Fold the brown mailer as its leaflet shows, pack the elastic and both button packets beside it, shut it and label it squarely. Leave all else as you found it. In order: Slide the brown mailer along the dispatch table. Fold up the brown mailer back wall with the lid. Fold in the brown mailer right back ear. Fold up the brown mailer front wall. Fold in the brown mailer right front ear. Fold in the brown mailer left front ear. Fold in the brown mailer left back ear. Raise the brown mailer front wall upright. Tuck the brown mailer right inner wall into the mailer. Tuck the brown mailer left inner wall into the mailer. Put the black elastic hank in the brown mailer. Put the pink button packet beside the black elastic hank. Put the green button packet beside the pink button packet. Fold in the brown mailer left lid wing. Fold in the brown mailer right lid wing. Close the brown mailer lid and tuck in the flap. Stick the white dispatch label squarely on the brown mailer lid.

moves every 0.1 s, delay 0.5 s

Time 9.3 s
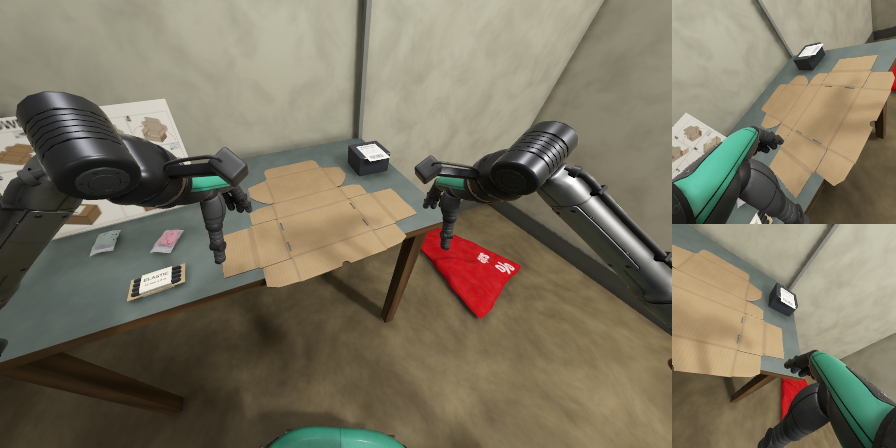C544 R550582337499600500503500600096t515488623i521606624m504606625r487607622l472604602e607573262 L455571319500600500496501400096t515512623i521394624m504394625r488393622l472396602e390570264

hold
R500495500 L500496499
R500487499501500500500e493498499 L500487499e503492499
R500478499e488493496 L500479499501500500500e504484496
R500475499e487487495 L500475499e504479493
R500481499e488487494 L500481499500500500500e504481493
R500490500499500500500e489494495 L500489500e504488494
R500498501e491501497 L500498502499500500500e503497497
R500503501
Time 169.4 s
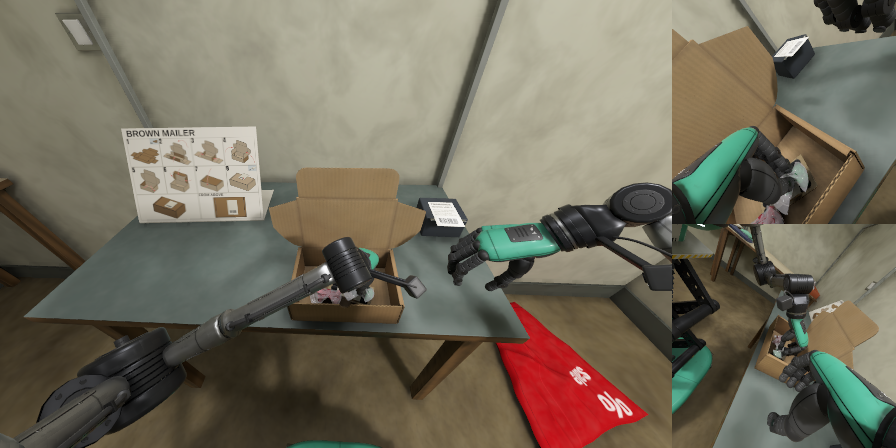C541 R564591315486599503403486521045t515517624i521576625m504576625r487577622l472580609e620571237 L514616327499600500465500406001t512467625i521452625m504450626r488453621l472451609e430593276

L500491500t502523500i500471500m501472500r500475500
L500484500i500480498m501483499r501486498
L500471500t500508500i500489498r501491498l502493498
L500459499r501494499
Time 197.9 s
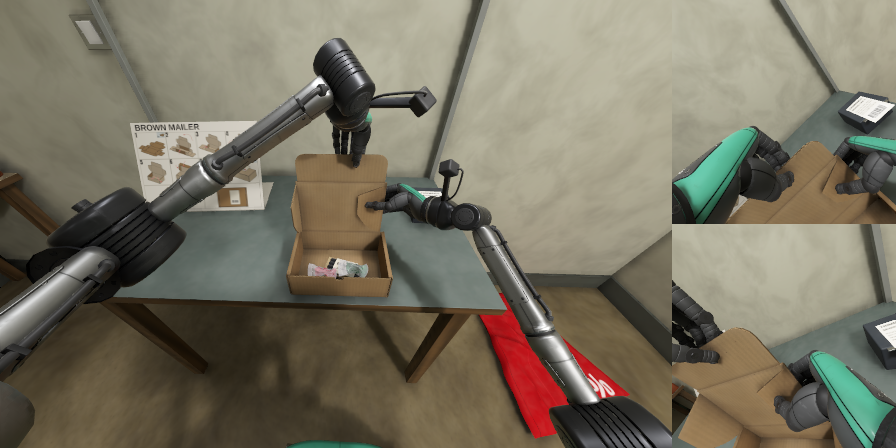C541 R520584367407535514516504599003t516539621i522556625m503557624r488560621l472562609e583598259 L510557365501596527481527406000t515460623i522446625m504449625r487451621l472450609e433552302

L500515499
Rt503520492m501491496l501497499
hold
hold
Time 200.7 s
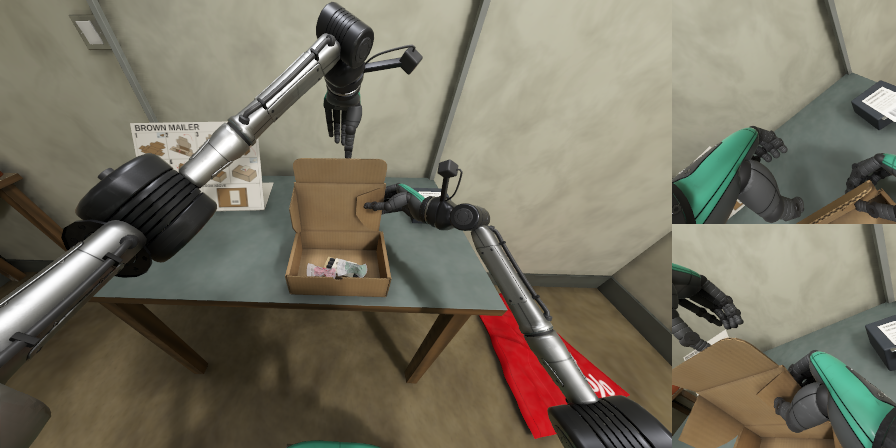C541 R519584367407535514516503599003t515537622i521555624m504556624r488558620l472559609e583597259 L506556378500600496496496400066t515494624i522413625m504413626r488412622l473410609e449541303

Rt501520492i500488495m500493496r500498499l500497499 L498516492491499501500t500504501e498499500
Ri500489495 L499519494490500500500e503503500
Rt502521492i499491496m500494497 L500520496491500500500t500506500e502501500
Rt503523491i499494497 L499521497491500500500t500506500e502499500
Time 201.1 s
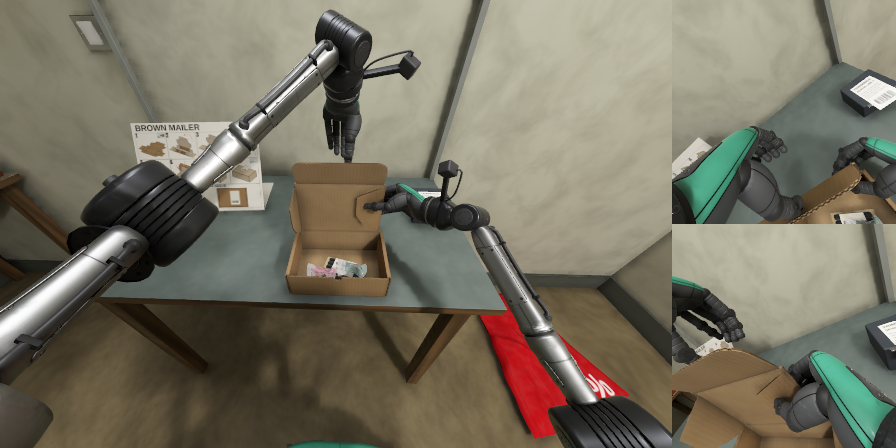C541 R519584367407535513516503599003t515537622i521554624m504556624r488558620l472559609e583598259 L506559372499599486496486401063t515491624i522413625m504412626r488412622l473412610e447543304

Rm501495497 L499521498492500501500e504501500
Ri499494497 L499521499492500501500e505504498
L500520499494500501500
Rt504523491 L500513500497500500500
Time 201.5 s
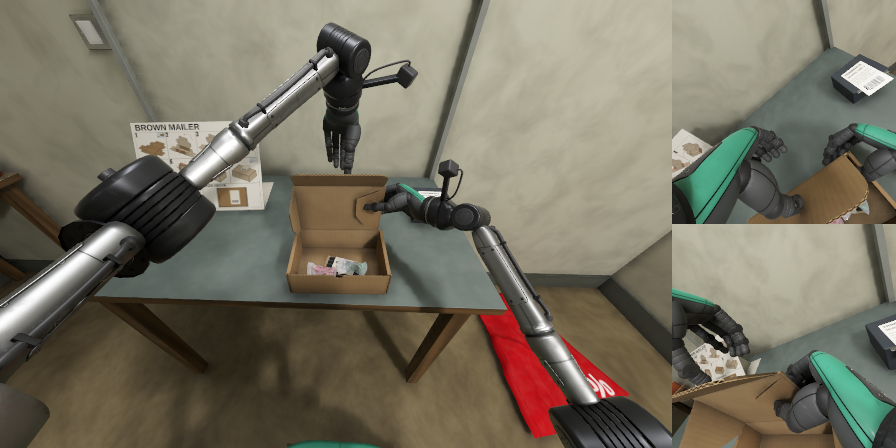C541 R519584366407535513515503599004t513534623i522551623m504555624r488559620l472561609e583598259 L505565369499596473496473404065t515493625i522413625m504412626r488412622l473412610e448541304

Lt500499500
Ri500493497
Lt500497500
hold
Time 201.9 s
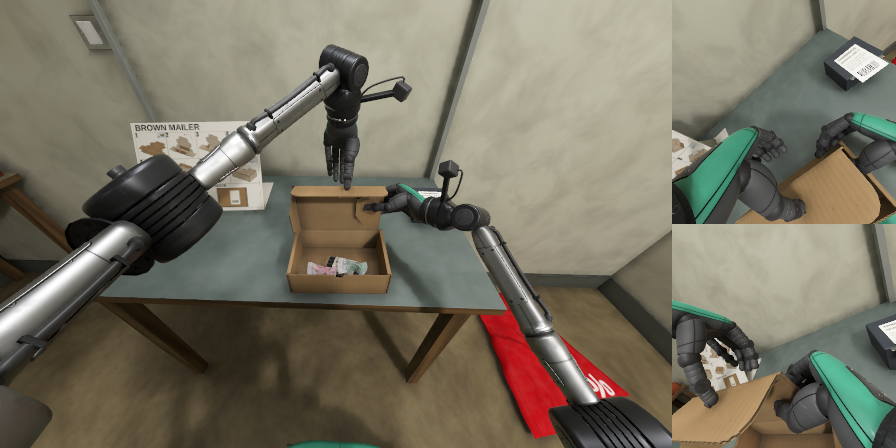C541 R519584366407535513515503599004t513535623i521552623m505555623r488559620l472561609e583598259 L505572368498592462497462408069t515497625i522413625m504412626r488412622l473412610e451541304

Rt505523491i499494497 Lt500497500
Rl500495499 Lt500496500
Rt503516494i499496498m500497498r500498499l500497499
R500502501t501505499i500498500m500499500r500499500l500499500
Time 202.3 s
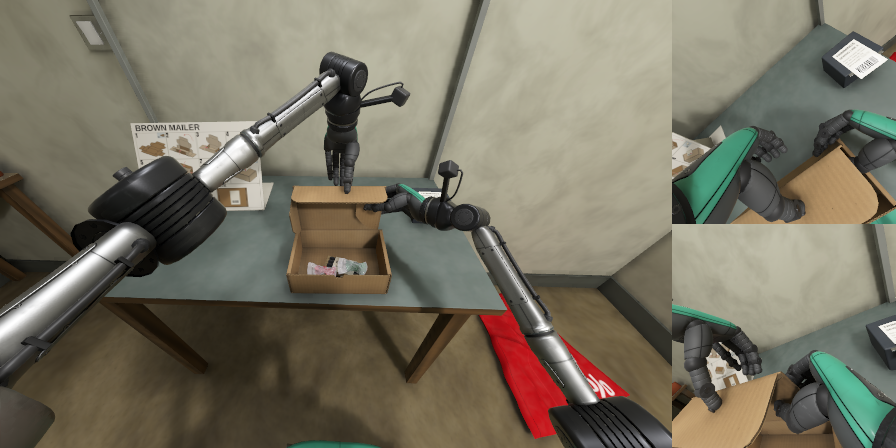C541 R519584367407535513515503599004t513535623i521552623m505555624r488559620l472561609e583598259 L505573367499592461496461408069t515497624i522413625m504412626r488412622l473412610e451542304

R500502500t500499500i501500500m500501500r500501500l500501500 Lt500497500
R501502499t500498500i501501500r500501500 Lt500496500
R501502499t500498500i500502500m500502500r500502500l499502500
R502502499t500498500i500502500m500502500r500503500l499502500 Lt501494500
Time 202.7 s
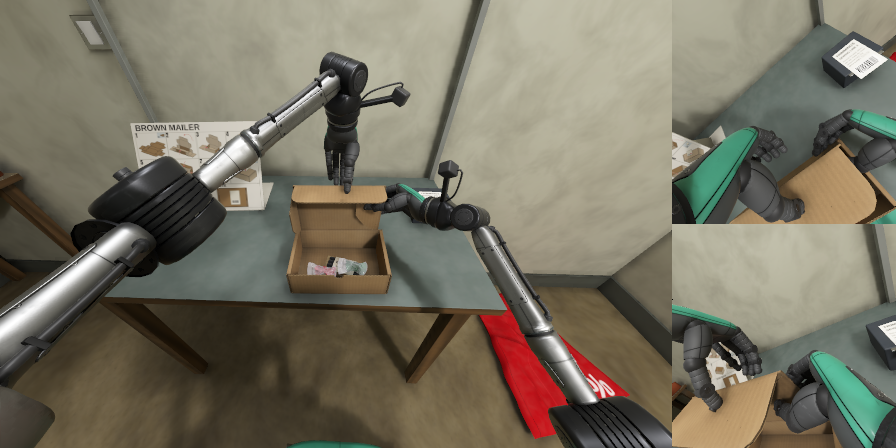C541 R519584367407535513515503599004t514535623i521553623m505556624r488559620l472561609e583598259 L505573367498592461496461408067t515495624i522413625m504412626r488412622l473412610e451542304

R503501498t500494500i500509500m500508500r500507500l499508499
R504500498t501487501i500515501m500513501r500512501l500509500 Lt501493501
R505500499t501480501i500520501m500516501r500516501l500516499 Lt501492501
R507500499t502475500i499520501m500517501r500517501l500516500
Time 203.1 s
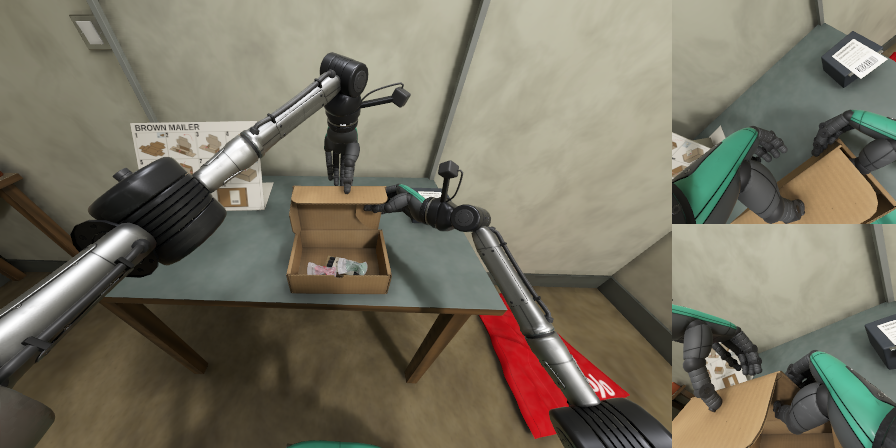C541 R519584366407535514516504599009t514532623i522554624m505558624r488561620l473563610e583598259 L506573367498592461496461408069t515497624i522413625m504412626r488412622l473412610e451542303

R510500498t502479499m499513500r500511500l500511500 Lt501491501
R513500498t501486498i499507500l500503500
R516500497t500499500l500501500 Lt500490500
R520500497t499508501
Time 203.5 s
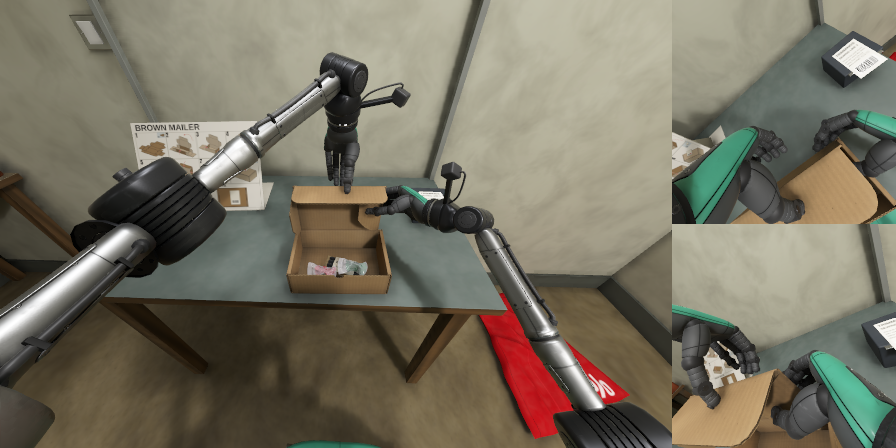C541 R521584365407535514516504599036t514519624i522570625m505571625r488573621l472575609e584598258 L505573367498592461496461408068t515496624i522413625m504412626r488412622l473412610e451542303

R526500497t499510501
R534500495t500508501
R538503496500498499500 Lt501492500
R528510507500493497500
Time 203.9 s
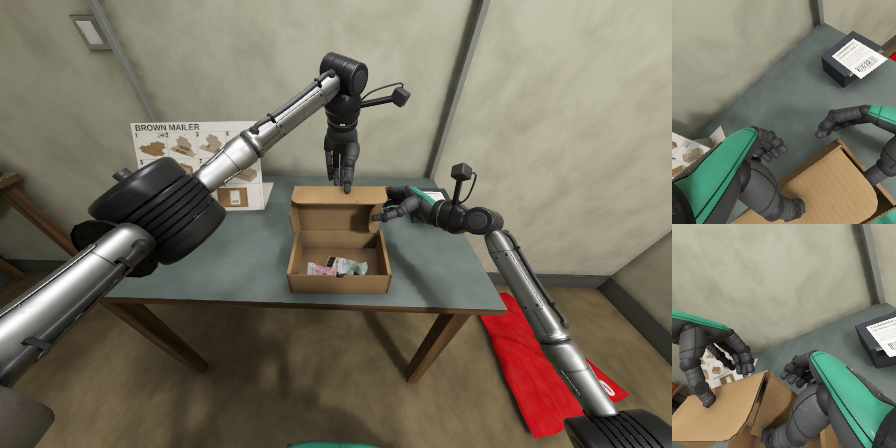C541 R526584364407535514516504599070t516498623i521583625m504584625r488584621l472585609e587598256 L506573367498592461496461408067t515495625i522413625m504412626r488412622l473412610e451542304

R514518520501488495500
R503524529502485494500
R497527532502483494500
R496527532502483493500
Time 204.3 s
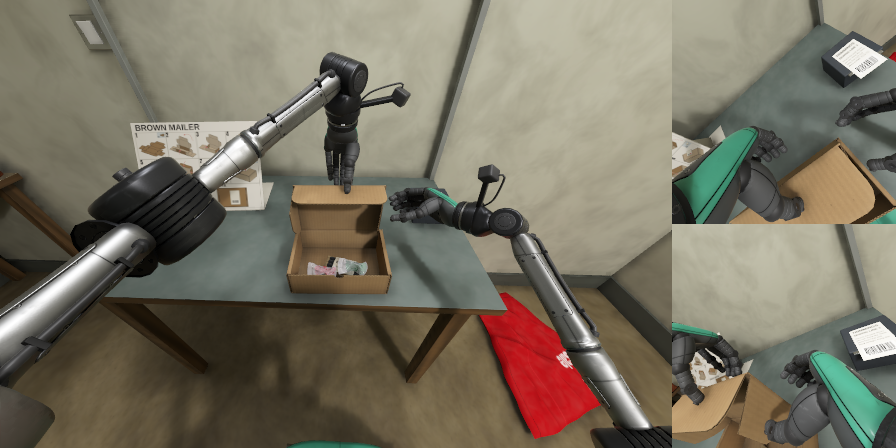C541 R539585362408536514516504599059t515509624i521583625m504584625r488584621l472587609e593596252 L506573367498592461496461408065t515493624i522413625m504412626r488412622l473412610e451542303

R495526530502484493500
R485525523502488494500 Lt501494501
R473525515501492496500
R462525507
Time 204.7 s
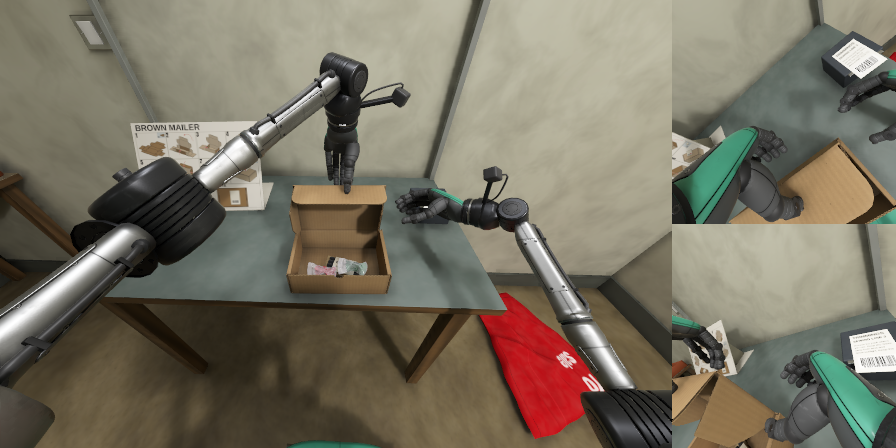C541 R542594372409542496496501600059t515510625i521583625m504584625r488584621l472587609e589590266 L506573367498592461496461408065t515493624i522413625m504412626r488412622l473412610e451542303

R456523502
R457518499500500499500
R462511499
R467505500 Lt501494500
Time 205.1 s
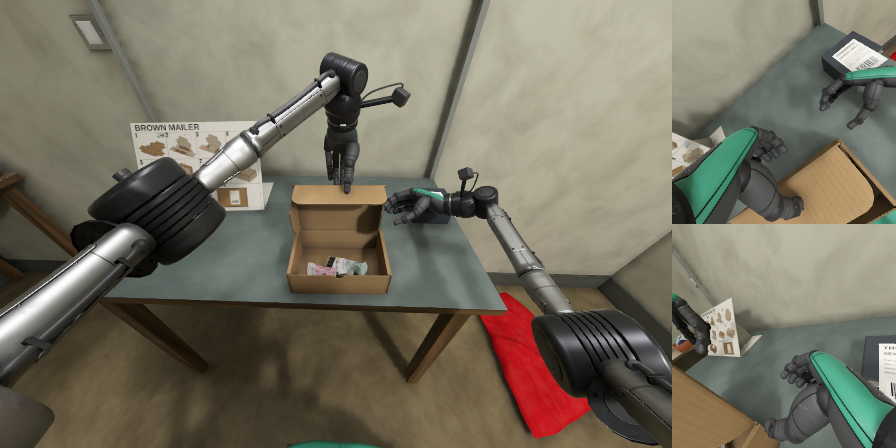C541 R536604380415549480477500597059t515510625i521583625m504584625r488584621l472587609e578579283 L505573367498592461496461408065t515493625i522413625m504412626r488412622l473412610e451542303

R470502499
R481501499
Rt500498499
R499500500 Lt501493500
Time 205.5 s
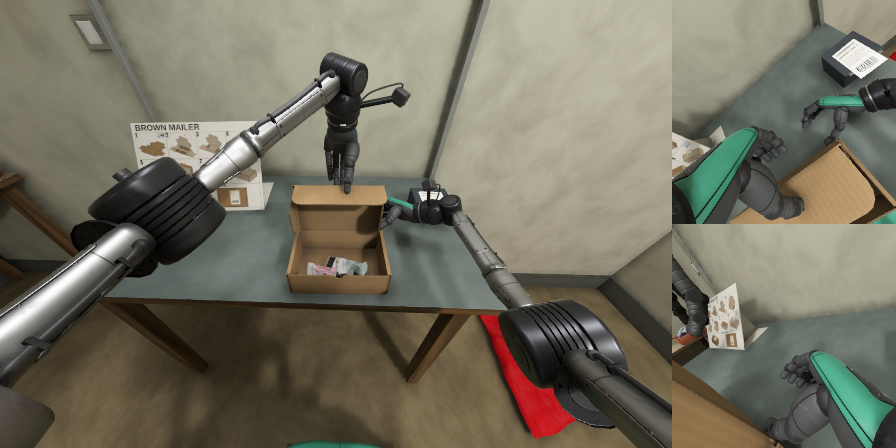C541 R519611380416550479475500597058t515511625i521583625m504584625r488584621l472587609e569582284 L506573367498592461496461408066t515494625i522413625m504412626r488412622l473412610e451542303

Rt501496499 Lt501493499
Rt501496500 Lt500495500i499502500m500502500r500502500l500499500
Rt501495500 L499502499502500500500t500494500i499505500m500505500r500504500l500502500
L499503497503499500500r500504500
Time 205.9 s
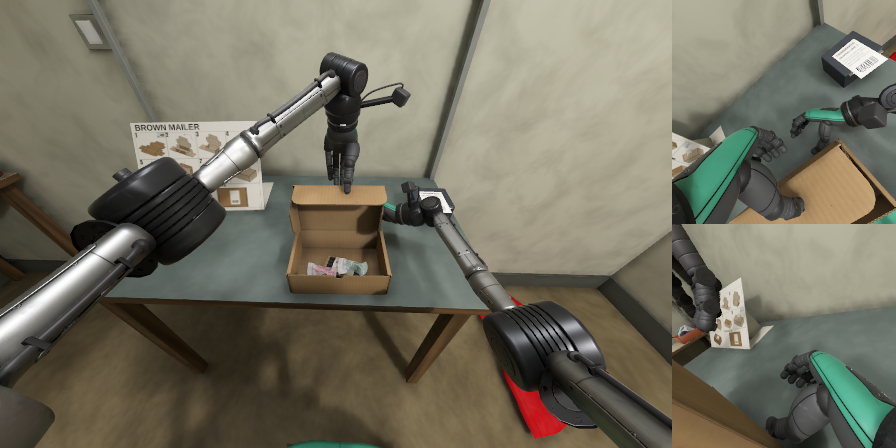C541 R511612380416550479476500597057t514512624i521583625m504584625r488584621l472587609e566583284 L506573367498592461496461408066t515494625i522413625m504412626r488412622l473412610e451542303

Rt502496500 L499503495504499500500i500505500m500505500r500505500l499503500
Rt502496501 L499503494505500500500i500504500m500505500r500505500l499503500
L499503495505500500500l500503500
L498503495504499500500l500503500e486503500
L498503495504499500500e486500500
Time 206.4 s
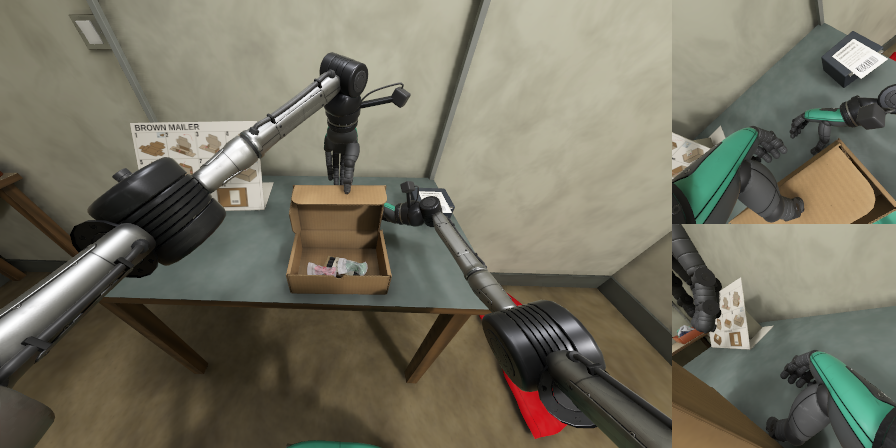C541 R510612380416550479476500597058t514511624i521583625m504584625r488584621l472587609e566583283 L505573367498592462496462408063t515494624i521417625m504416626r488415622l473413610e449543303

Rt502497500 L498503495504499500500i500502500m500502499e486502499
L499503495505500500500t500487500i500506499m500503499e488503499
L499503495504500500500t501480499i500510499m500505499
Rt502498499 L499503496504500500500t501477498i500509499
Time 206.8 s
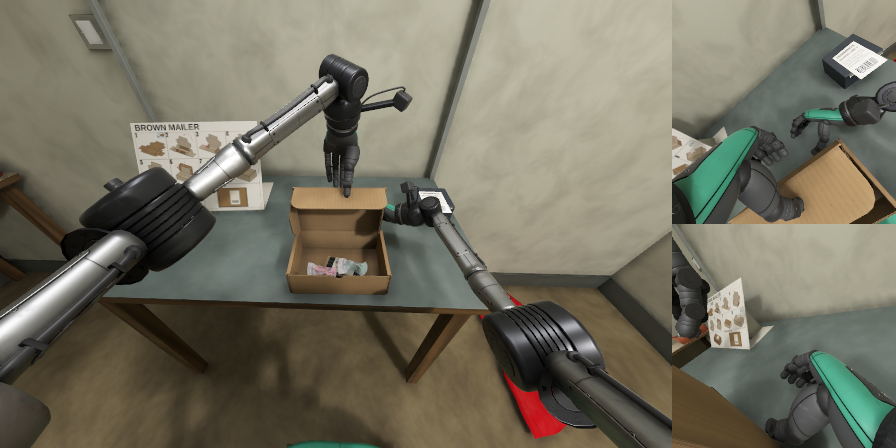C541 R510612380416550479476500597059t514509625i521583625m504584625r488584621l472587609e566583283 L505573364499594467497467406058t515494624i521421625m504421626r488420622l473417610e445545303

L499504495504499500500t500497500i500495501m500497501
L499504494505499500500t499504501
L498505493506500500500t499508501
L498509488508500500500t499504500m500499500
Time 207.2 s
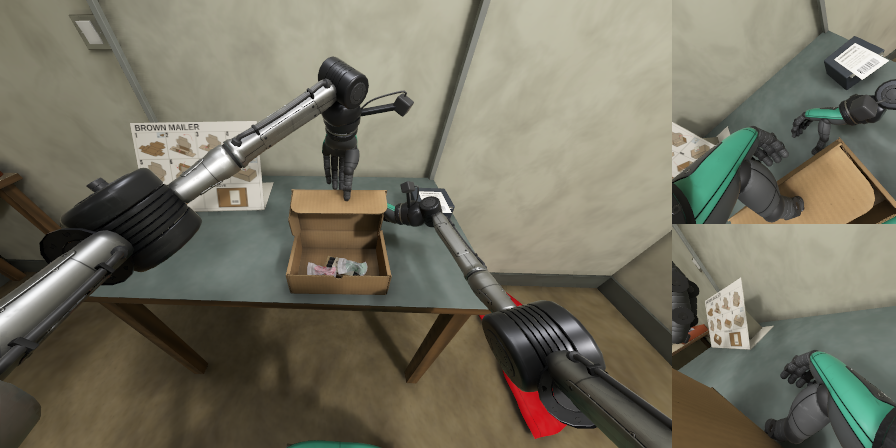C541 R510612380416550479476500597060t515509625i521583625m504584625r488584621l472587609e566583284 L505574362499596472497471404050t515490624i521425625m504424625r488420622l473419610e440545303

L498514482509500500500
L499518479509500500500t499499500
L499520481509500500500t499496500
L498521482512500500500t499494500
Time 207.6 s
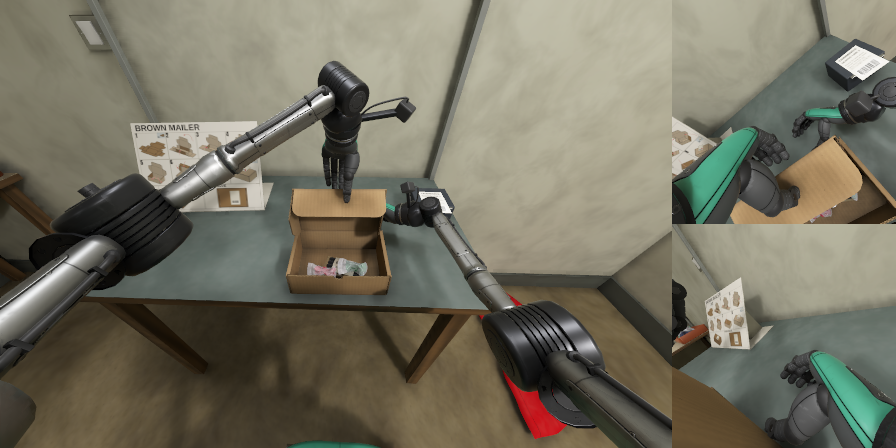C541 R510612380416550479476500597059t515510624i521583625m504584625r488584621l472587609e566583283 L505574360499597477498477403047t515485625i521423626m504422626r488420622l473419610e437547302

Rt501497500 L498522481515500500500t499492500
L498522482518500500500t499490500
Rt501497501 L498523484520500500500t499488500
Rt501496501 L499524486520500500500t499486500
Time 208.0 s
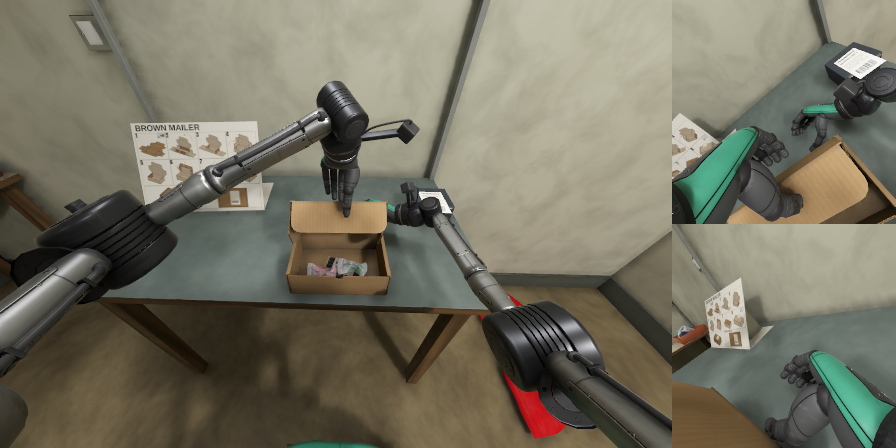C541 R510612380416550479476500597058t516510624i521583625m504584625r488584621l472587609e566583284 L505579353500599488498488401054t515491624i521422626m504422625r488420622l473419610e430553301

L499523487520500499500t501485500
Rt501494500 L499515493514500499500t502484500e492508495
L500507498t505484500
Rt502492499 Lt505485499
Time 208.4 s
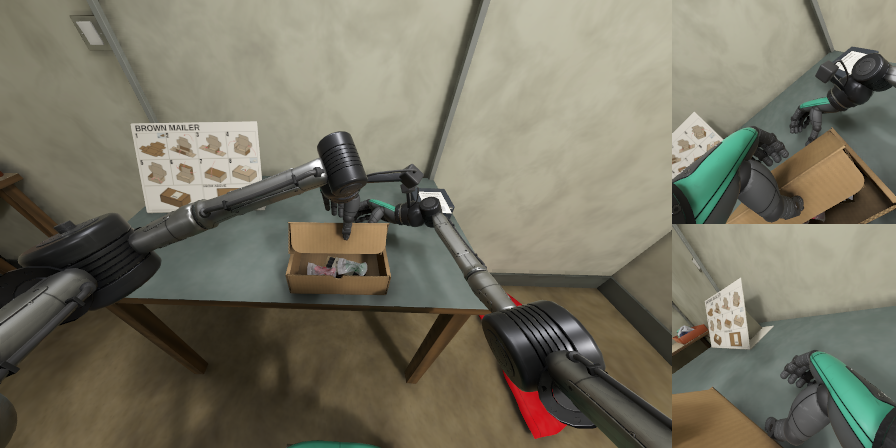C541 R511612380416550479476500597057t515511624i521583625m504584625r488584621l472587609e566583284 L504586346500600509499509400055t514492624i521422626m504422625r488420622l473419610e422560297

Lt506485499
Rt502491499 Lt507485499
Lt507485499
Rt502490499 Lt508484499
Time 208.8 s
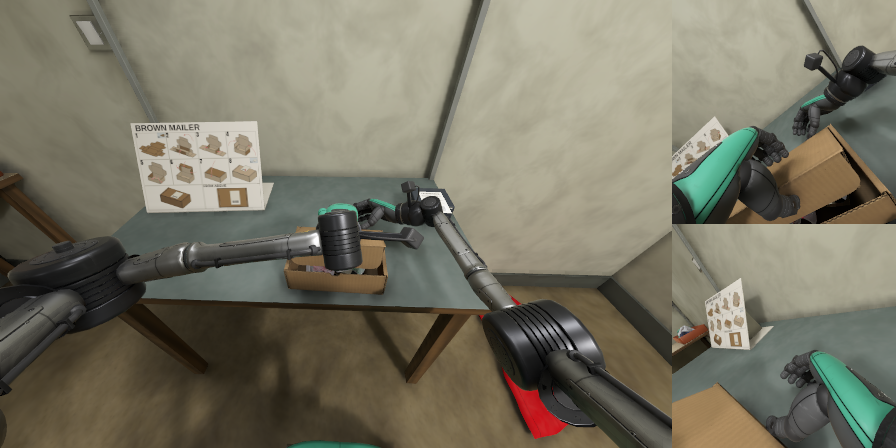C541 R511611380416550479476500597056t514513625i521583625m504584625r488584621l472587609e566583284 L504592341500595530498530405052t511489624i521422626m504422625r488420622l473419610e419563295

Rt502489499
L500502504503500500500t508484498
Rt503487500 L500507502505501500500t508484498
Rt503486500 L500513499507501499500t509483498
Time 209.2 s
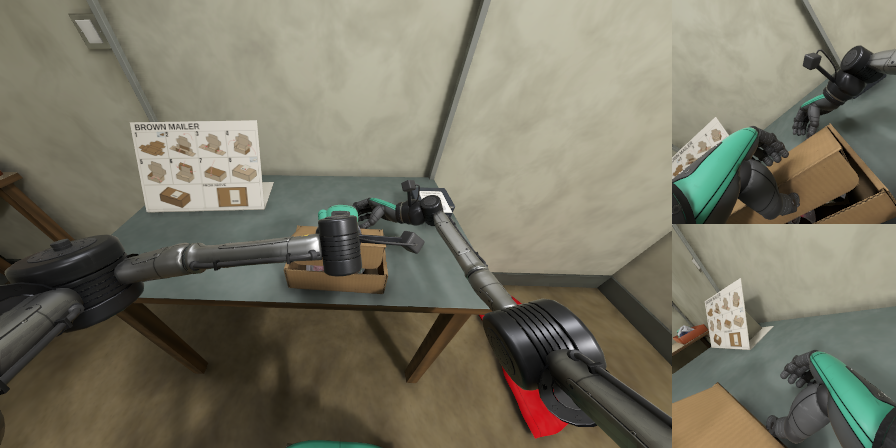C541 R511611380416550479476500597055t514513624i521583625m504584625r488584621l472587609e566582284 L504593340500595530498530405050t512487624i521422626m504422625r488420622l473419610e419563294

L500516498508501499500
Rt504487499 L500515498507501499500t508483498
L500513498505501499500t508483498
Rt504486499 L500511498502501499500t508483498
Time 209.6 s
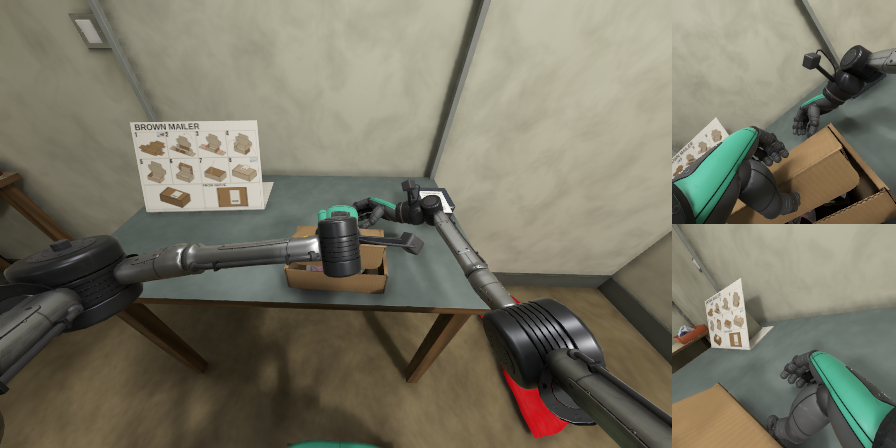C541 R511611381416550479475500597055t514513624i521583625m504584625r488584621l472587609e566582284 L504593340500595532497532405050t513487624i521422626m504422625r488420622l473419610e419563294

Rt504487499 L500508500496500500500
L501504502493500500500t506485498
L501501503495500500500
Rt505488498 Lt504487498
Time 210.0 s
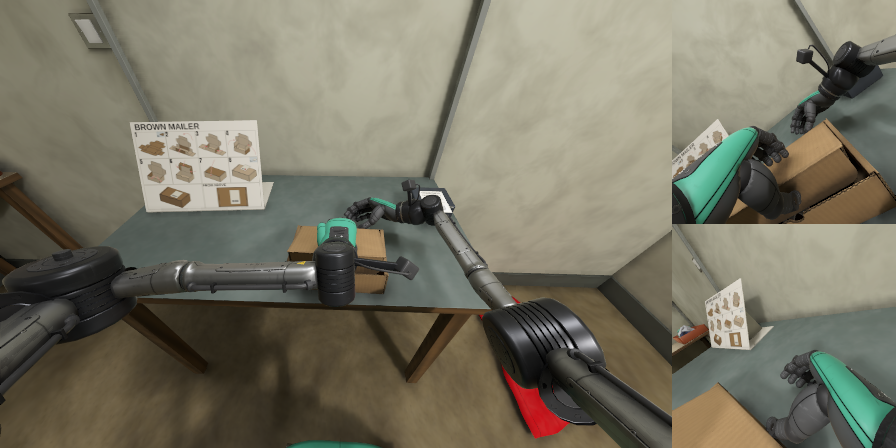C541 R511611380416550479475500597058t514511625i521583625m504584625r488584621l472587609e566582284 L504599337501593538496538408048t515485624i521422626m504422625r488420622l473419610e417566292

L501501502
Rt505488499 Lt504488499i501499500
Lt504488499
Rt505490499 Lt503491499i501496500m500498501r500498500l500497500
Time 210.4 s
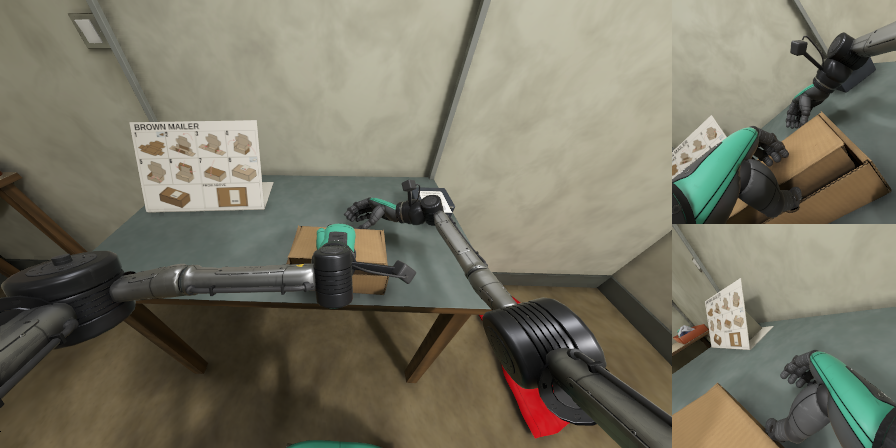C541 R511611380416550479475500597059t514510625i521583625m504584625r488584621l472587609e566582284 L503601336501595532495532405046t517482624i521422626m504421625r488420622l473419610e416567291

L502501500t503498500i500490499m500491501r500492500l500492499
Rt505491499 L504501498t503505500i500485499m500483500r500487500l500488498
Rt504493499 L505501497t503510501i499488500m500484500r500488500l500490497e504499502
Rt503497499 L505501496t502510500m500493499
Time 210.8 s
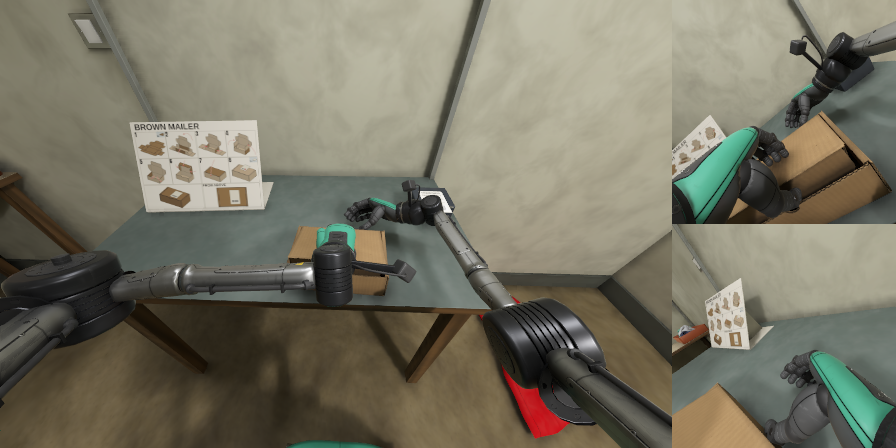C541 R511611380416550479475500597061t515508624i521583625m504584625r488584621l472587609e566582284 L503601336501595531495531405047t517484625i521422626m504421625r488420622l473419610e416567291

Rt502500499 L504502495t502511500l500497499
R500501499t501502499 L505503494t502511500m500502500
Rt500503500 L505503494t502512499
Rt497505501 L505505494t503513499
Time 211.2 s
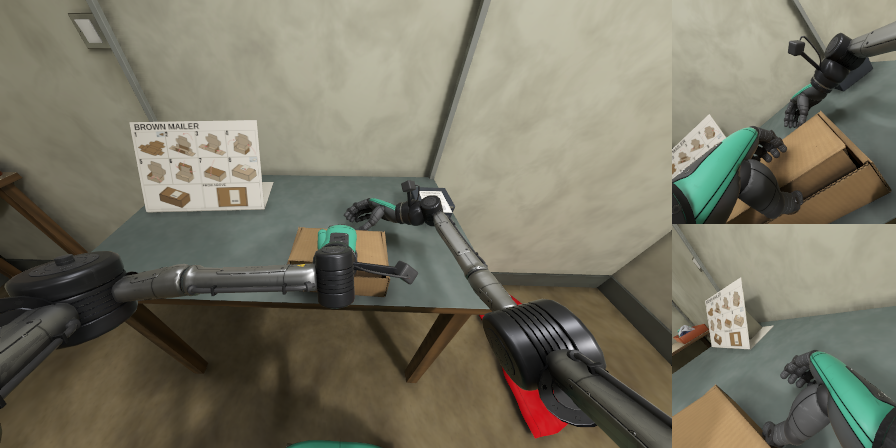C541 R511612380416550479475500597065t517504624i521583625m504584625r488584621l472587609e566583283 L504602335501595531495531405068t517489625i521407625m504406626r488408622l472407608e417567292

Rt496504501 L504507495t505512499
Rt497503501 L502509494501501500500t506512499
L502512494t507513498
L502514494501500500500t508515498
